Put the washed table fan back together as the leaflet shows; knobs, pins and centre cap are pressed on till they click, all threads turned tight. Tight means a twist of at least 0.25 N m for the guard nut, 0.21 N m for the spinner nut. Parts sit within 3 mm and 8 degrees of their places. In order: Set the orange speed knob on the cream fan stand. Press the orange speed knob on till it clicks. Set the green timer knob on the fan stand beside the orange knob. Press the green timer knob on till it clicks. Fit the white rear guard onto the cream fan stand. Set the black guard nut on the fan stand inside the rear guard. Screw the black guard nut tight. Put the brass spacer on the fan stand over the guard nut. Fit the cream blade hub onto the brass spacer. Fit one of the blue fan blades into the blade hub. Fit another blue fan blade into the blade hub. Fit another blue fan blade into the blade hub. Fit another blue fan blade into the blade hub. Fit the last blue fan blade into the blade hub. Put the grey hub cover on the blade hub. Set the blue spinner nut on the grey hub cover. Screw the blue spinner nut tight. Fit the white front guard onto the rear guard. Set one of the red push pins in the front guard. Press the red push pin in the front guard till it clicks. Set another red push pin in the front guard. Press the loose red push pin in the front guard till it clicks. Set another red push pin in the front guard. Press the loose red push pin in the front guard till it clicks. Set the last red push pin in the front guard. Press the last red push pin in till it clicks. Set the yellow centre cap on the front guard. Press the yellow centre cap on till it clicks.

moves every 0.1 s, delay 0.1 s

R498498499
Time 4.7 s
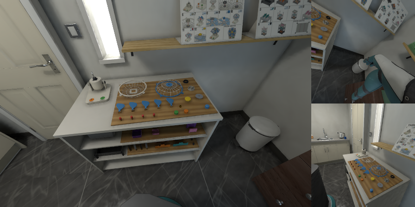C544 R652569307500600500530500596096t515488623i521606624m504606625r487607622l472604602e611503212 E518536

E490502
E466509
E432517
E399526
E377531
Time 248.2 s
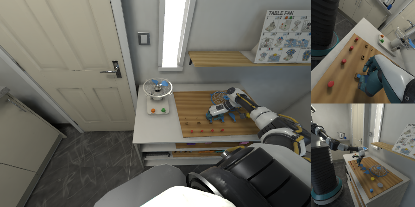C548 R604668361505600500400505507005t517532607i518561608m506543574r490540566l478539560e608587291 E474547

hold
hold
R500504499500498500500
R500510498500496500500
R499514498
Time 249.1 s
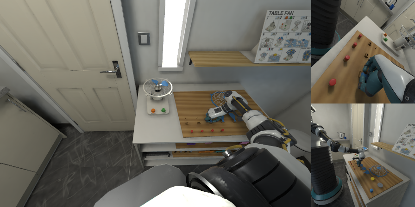C548 R604674360505600500400505503005t517532607i518561608m506543574r490540566l478539560e603593294 E474547

Rt500505500i500495500
hold
Rt500503500i500495500
Rt500501498i500498498l501500499
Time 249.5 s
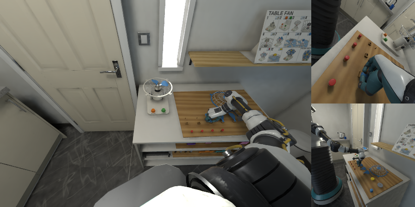C548 R604674361505600500400505503001t517535607i518558608m506543574r490540566l478539560e603593294 E474547

Rt501502498i501498498m500501498r500500498l501500498
Rm500500497r500500497l501500497
Rt501504499i501497499m500500497r500500497
Ri500497499m500500497r500500497l500500498
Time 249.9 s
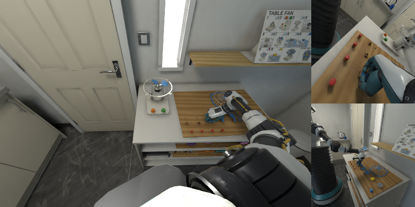C548 R604674360505600500400505503001t518535606i519558607m506543572r490540564l479539557e603593294 E474547

Rr500501498l500501498
Rm500500498
Rr500501499
hold
R498497498
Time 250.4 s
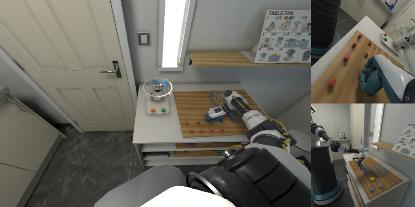C548 R604674361505600500400505503001t518535606i518558607m506543569r490541561l479540555e603593294 E474547

hold
R498495499
R499494499
R499489499
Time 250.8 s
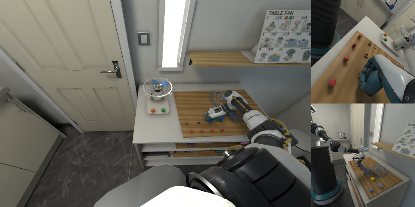C548 R604673360505600500400505503000t518535607i518557607m506543569r490541561l479540555e604592293 E474547

R499481499t500505497i501496498m500501499r500501499l500500499
R498469500t500506497m500501498r500501498
R496458502i501495498l500501498
R491457507500505500500t501507497i501494497m500500498r499501498
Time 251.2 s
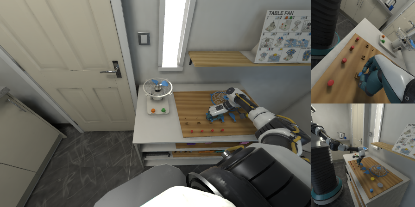C548 R604664361506600500400506503000t517536606i519557608m506544567r490542560l479540554e609584292 E474547

R483463514500513500500i501493497m500500498r499501498l500501498
R475471520500519500500t501507496i501493496m500500497r500501498
R470475524500522500500t500505498i500496498m500501498r500500498l500500498
R469477526500522499500t499500502i500498502m500499510r500498508l501498507
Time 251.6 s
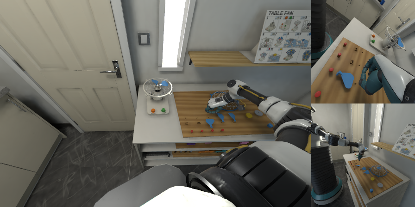C548 R596652368506600498403506523000t518541604i519552605m506544564r490543557l478541552e613572293 E474547

R469478526501522499500t500501503
R469478527501522499500t500502502
R471479525501522500500t500502499i500498499m500501502
R480486517500515500500t501506497i501495497m500501498r500500498l500500498
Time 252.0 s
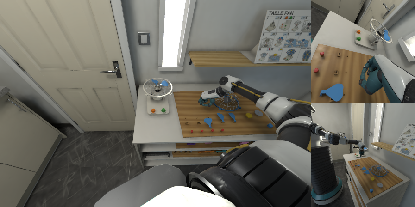C548 R585645378507600497413507549000t518541607i519552608m506543574r490541566l479539559e613573293 E474547

R490492507t500503498i500497498m500500497r500500497
Rm500500497
Rm500500497r500500497l500500498
Rt500502499
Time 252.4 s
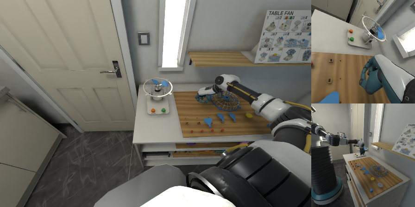C548 R583643380506600496416507554000t517541606i519552608m506544570r490541562l479539557e612575293 E474547

R504502491497498496500t500500499i500500499r500500499
R509508481493496492500t500495500i499506500m500500502r500500502l501500502
R516515470489493487500t500491500i499510500r500500504l500500502
R521520462486491484500t500491501i499509501r500500504
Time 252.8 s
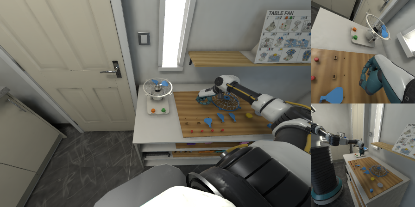C548 R585645376513599491415515551000t517538606i519555607m506544570r490540563l479539557e612574293 E474547

R522520461487486482500t500495500i499506500m500500502r500500502l500500502
R519518463489481483500m500500502r500500501
R516516468492477484500m500500502r500500501
R515515469493476485500
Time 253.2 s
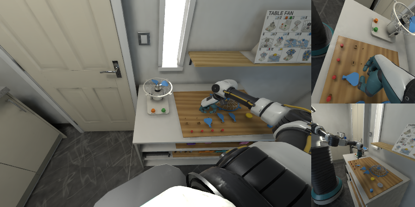C548 R595654361539590482413543526007t517532606i518563608m506544573r490540566l478539559e613576291 E474547

R514514471494476486500m500500501
R513512473494478487500
R508508481496485491500
R504503490
